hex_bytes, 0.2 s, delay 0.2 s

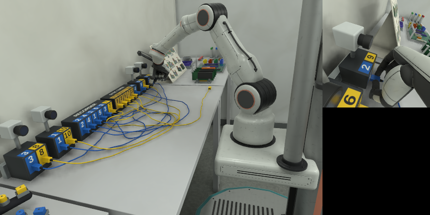R -91 399 1467, -35 92 15, 36 -1 93, 1, tips 24 50 154, 26 81 157, 9 64 90, -14 61 80, -31 59 72. Base. Camera 429, -3 36 93, 100 8 0

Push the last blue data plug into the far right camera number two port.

82D7F4803800800800FFF8058427DB80C7CD7DA800800800800800800800800800800800800
